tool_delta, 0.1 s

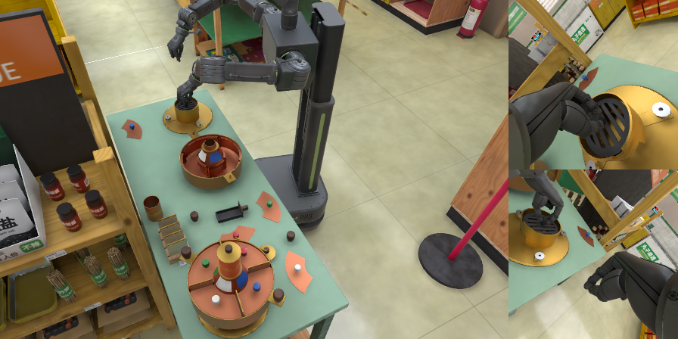R -353 998 1632, 0 100 0, -68 0 -74, 0, tips 8 40 102, 18 39 104, 5 37 58, -8 34 51, -18 33 46. L -301 1075 1405, -3 100 -1, 96 3 28, 6, tips 12 -27 104, 20 -46 105, 4 -46 105, -8 -36 47, -19 -36 42. Base. Camera 1170, 1 74 68, 100 -1 0

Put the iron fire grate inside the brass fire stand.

R500500500t503501500i500500500m500500500r500500501l500500501 L501500506500500500494t500491497i499505498m500506497r500500500l500500500 B500500500
